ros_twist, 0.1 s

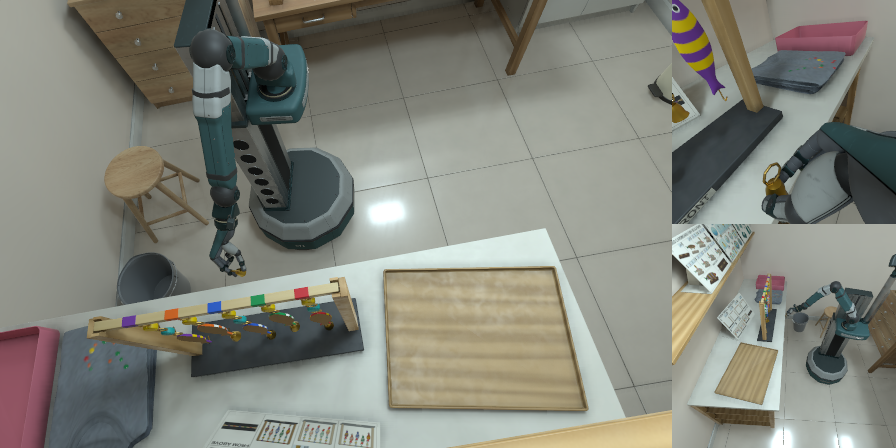R -23 -629 863, 48 -56 -68, -86 -43 -27, 7, tips 16 31 124, 15 62 126, 7 45 63. Base. Camera 384 -939 1908, -10 40 -91, 99 2 -10

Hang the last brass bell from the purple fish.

twist: {linear: {x: -0.066, y: -0.194, z: 0.007}, angular: {x: 0.09, y: -0.14, z: -0.15}}
gripper: {position: 0.000}
thumb: {thumb_x: 0.000, thumb_y: 0.000, thumb_z: 0.000}
index: {index_x: 0.000, index_y: 0.000, index_z: 0.000}
middle: {middle_x: 0.000, middle_y: 0.000, middle_z: 0.000}
cmd_vel: {linear: {x: 0.000, y: 0.000}, angular: {z: 0.00}}
